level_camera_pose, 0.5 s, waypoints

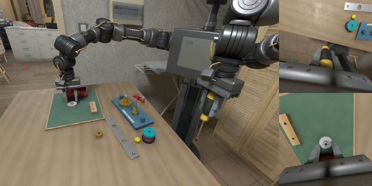R -341 412 647, 0 100 0, -92 0 -40, 38. L 240 238 366, 0 100 0, -41 0 91, 29. Base. Camera 462, 4 47 88, 100 -8 0
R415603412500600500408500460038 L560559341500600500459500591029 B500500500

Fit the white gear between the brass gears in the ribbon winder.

R414607412 L560559341500600500459500591000
